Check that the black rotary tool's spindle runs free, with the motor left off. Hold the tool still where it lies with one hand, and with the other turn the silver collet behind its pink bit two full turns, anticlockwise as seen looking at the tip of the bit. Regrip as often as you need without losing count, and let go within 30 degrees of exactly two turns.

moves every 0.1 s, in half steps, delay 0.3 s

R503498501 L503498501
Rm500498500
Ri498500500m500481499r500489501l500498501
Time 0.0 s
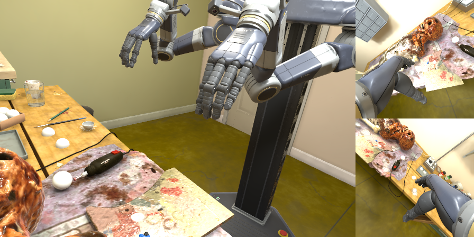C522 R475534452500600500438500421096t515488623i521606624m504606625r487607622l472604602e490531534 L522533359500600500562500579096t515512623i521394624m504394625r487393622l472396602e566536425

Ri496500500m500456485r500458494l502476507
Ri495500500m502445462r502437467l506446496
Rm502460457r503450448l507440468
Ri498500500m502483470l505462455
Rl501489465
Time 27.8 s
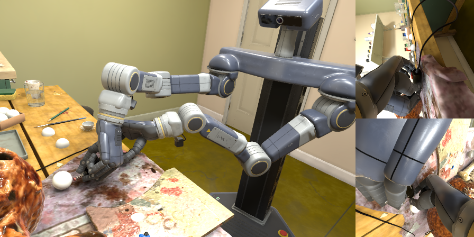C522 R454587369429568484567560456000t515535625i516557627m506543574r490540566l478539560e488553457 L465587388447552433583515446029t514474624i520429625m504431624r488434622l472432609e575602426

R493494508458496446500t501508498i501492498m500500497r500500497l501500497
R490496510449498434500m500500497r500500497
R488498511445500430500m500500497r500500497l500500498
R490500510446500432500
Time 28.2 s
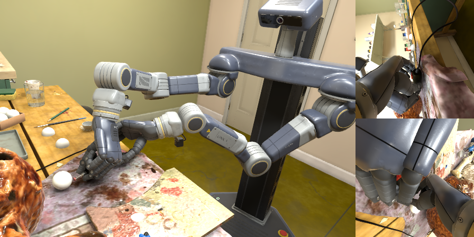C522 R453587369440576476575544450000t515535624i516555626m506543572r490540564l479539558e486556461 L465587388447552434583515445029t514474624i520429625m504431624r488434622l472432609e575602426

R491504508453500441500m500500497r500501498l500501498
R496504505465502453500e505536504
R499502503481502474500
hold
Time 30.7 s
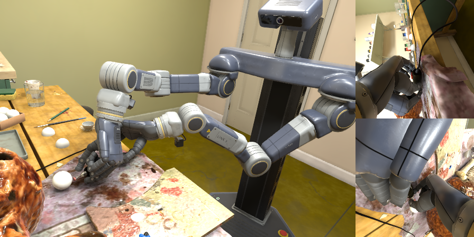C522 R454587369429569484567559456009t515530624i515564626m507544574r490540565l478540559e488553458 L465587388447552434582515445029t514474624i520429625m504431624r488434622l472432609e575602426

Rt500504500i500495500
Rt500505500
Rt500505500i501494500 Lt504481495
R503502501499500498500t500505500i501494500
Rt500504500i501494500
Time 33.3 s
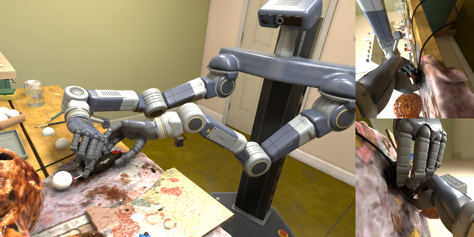C522 R452587370496571430574455451000t515535625i516557627m507544566r490541560l479541554e484575470 L465587388447552433583515446029t514474624i520429625m504431625r488434622l472432609e575602426

R507492496528498537500t500497500m500499505r500498503l501498503
R512492493542500554500t500499500i499502499m500500505r500498503 Li500514497
R514496492551500566500m499500505r500499503l501499503
R516498491555500570500m499500502l500500502e509426467
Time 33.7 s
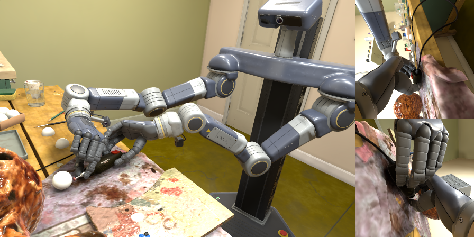C522 R452587370492574434578463449007t515531624i516562626m507544567r490541560l478540554e484573469 L465587388447552433583515446029t514474624i521429625m503431625r488434622l472432609e575602426

R514500492554502568500m500500502e519428457
R510500494545502560500r500501501l500500501 Lt504486497
R509502495534502545500r500501501l500500501
R505502497519502526500r500501501 Lt504487497
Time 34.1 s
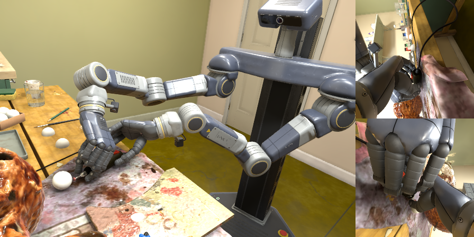C522 R453587370455581463582521446009t515530624i515564625m506543573r490539564l479538558e484560465 L465587388447552433583515446029t514474624i521429625m503431625r488434622l472432609e575602426

hold
Rr500500501 Li500513497m501501500
hold
Rt500504500i500497500
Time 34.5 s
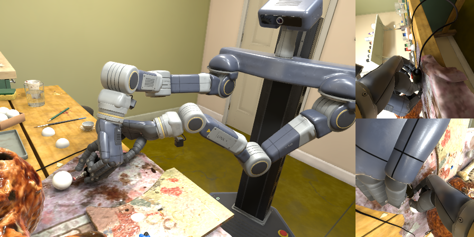C522 R453587369428568485567560456009t515530624i515564625m507543574r490540565l479539559e488552457 L465587388447552434582515445029t514474624i521429625m503431625r488434622l472432609e575602426

Rt500505500i500496500
R503500501
R503500501499500498500t500504500i500496500
Rt500504500i500496500
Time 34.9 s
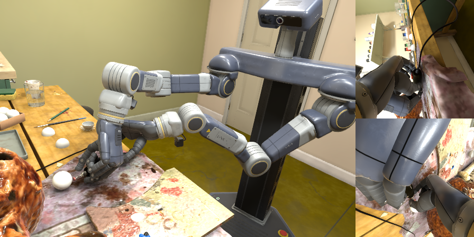C522 R453587369428568485566560456007t515531624i515563625m507543574r490540566l479539559e488552457 L465586388447552433583515446029t514474624i521429625m504431625r488434622l472432609e575602426

Rt500499500i500496500
R503500501497500495500t500499500i500495500
R499498503485498481500t501504499i501497499
R496496505472498463500t501509498i501496498m500500497r500500497l500501498
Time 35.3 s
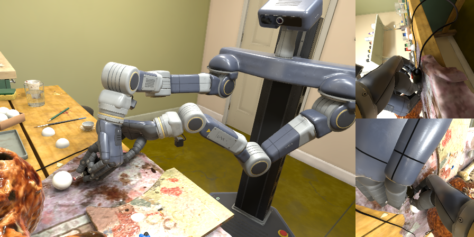C522 R453587369429568484567560456001t515535625i516558625m507543574r490540566l479539559e488553457 L465586388447552433583515446030t514474624i521429625m504431625r488434622l472432609e575602426

R492496507458498446500l501500497
R492496509449498434500i501495498m500500497r500500497l501501497e479554544
R490498510445498430500m500500497r500500497l501501498
R489502509446500432500m500500497r500500497l500501498
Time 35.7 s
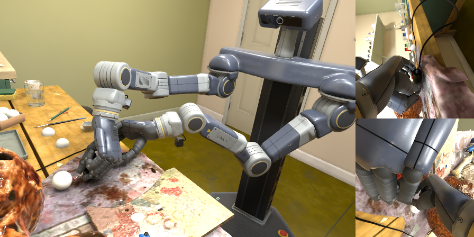C522 R453587369440576476575544450000t515535625i516556625m507543573r490540565l478539559e486556461 L465586388447552434583515446030t514474624i521429625m504431625r488434622l472432609e575602426

R492504507453502441500m500500497
R496504505466502455500m500500497r500501498l500501498
R499504503481500474500
hold
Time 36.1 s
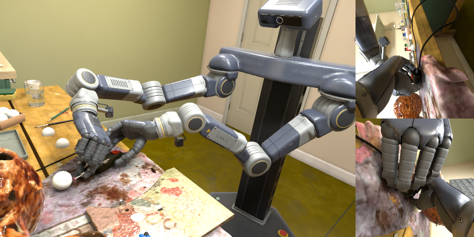C522 R452587370481580442582480446000t515536624i517557625m507544569r490540561l479540555e483569469 L465586388447552433583515446030t514474624i521429625m504431625r488434622l472432609e575602426

R504500500
hold
hold
hold
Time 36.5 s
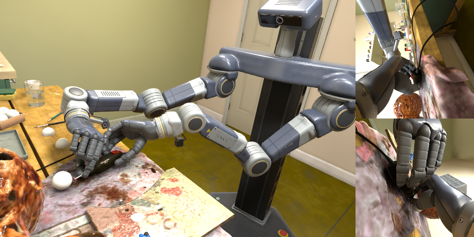C522 R452587370497571429574454451000t515537624i517557625m507544566r491541559l479541553e485575469 L465586388447552433583515446030t514474624i521429625m504431625r488434622l472432609e575602426

hold
R506500499
hold
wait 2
Rt501503499i500497499
